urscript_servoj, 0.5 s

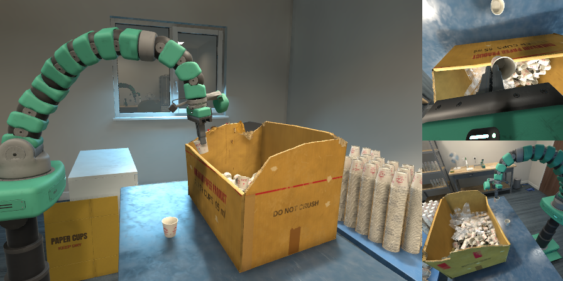R joints -2 12 16 14 -19 25 -25, 641 -191 378, 16 7 -98, -13 99 4, 3. Torso joints 379. Camera 378 -1087 544, 31 94 -17, 95 -31 1
servoj([-0.0287, 0.2180, 0.2813, 0.2408, -0.3286, 0.4391, -0.4350])
rq_move(248)
set_torso([0.379])

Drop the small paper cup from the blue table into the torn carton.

servoj([-0.1295, 0.3238, 0.2577, 0.1265, -0.1815, 0.4414, -0.4019])
rq_move(254)
